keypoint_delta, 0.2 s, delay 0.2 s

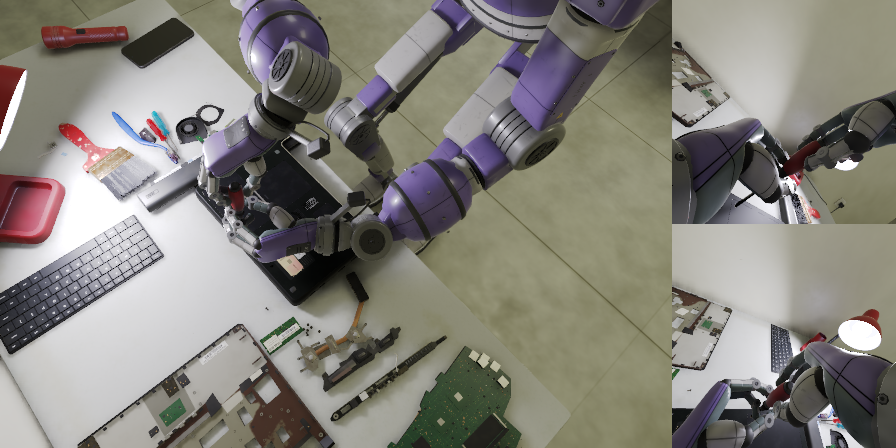R -101 635 374, 0 100 -4, -96 -2 -27, 17, tips 14 33 123, 25 66 125, 5 64 124, -10 43 56. L -111 681 371, -80 2 60, 60 5 80, 9, tips 15 -30 124, 21 -54 125, 4 -54 125, -10 -35 99. Base. Camera 788, 7 89 45, 100 -8 0

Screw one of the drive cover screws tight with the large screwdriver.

R498496501493502540505499464t500489500i499507500m501508500r500498507 L500500500503500504497500496t500501500i500500501m500500500r500500500 B500500500
